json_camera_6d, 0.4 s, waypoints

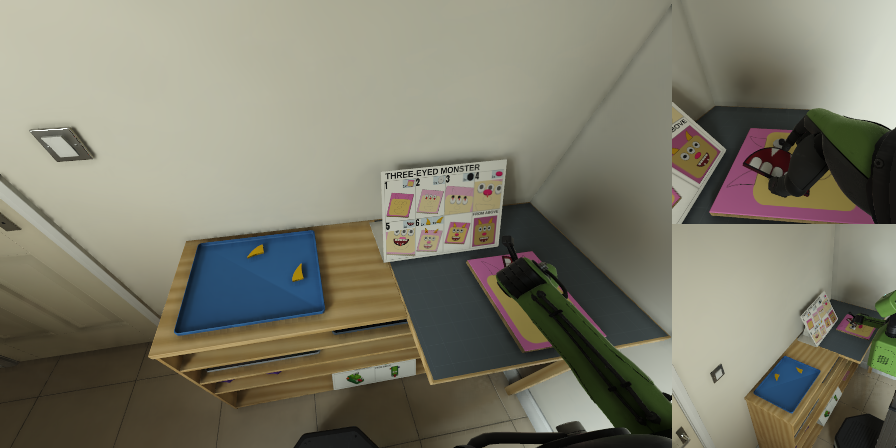R 492 132 686, 10 20 97, 99 -1 -10, 28, tips 15 15 124, 15 74 125, 6 44 67, -10 41 60. Base. Head -7 46. Camera 709, 0 -70 -72
{"arm": {"position": [0.492, 0.132, 0.686], "rotation": [0.011, -0.980, 0.198, 0.994, -0.010, -0.104], "gripper": 0.028, "thumb": [0.015, 0.015, 0.124], "index": [0.015, 0.074, 0.125], "middle": [0.006, 0.044, 0.067], "ring": [-0.010, 0.041, 0.060]}, "base": [0.000, 0.000, 0.000], "head": [-0.116, 0.799]}

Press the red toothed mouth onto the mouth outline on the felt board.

{"arm": {"position": [0.532, 0.149, 0.688], "rotation": [0.421, -0.874, 0.243, 0.881, 0.330, -0.338], "gripper": 0.014, "thumb": [0.015, 0.021, 0.124], "index": [0.016, 0.068, 0.124], "middle": [0.006, 0.044, 0.067], "ring": [-0.010, 0.041, 0.060]}, "base": [0.000, 0.000, 0.000], "head": [-0.116, 0.799]}
